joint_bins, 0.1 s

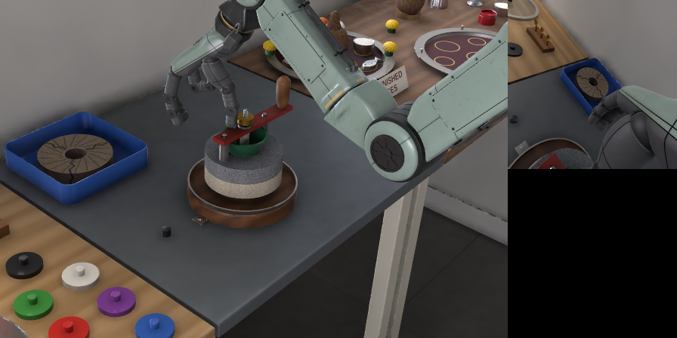R joints 73 30 93 10 -98 -17, 301 -571 158, -11 15 -98, 60 -78 -18, 80, tips 22 6 149, 31 106 150, 8 106 150, -13 48 79. Torso joints 721. Base. Camera 871 519 854, -44 -71 -55, -86 50 4

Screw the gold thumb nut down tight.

127 130 131 127 123 130 177 128 128 128 128 128 128 128 128 128 128 128 128 128 128 128 128
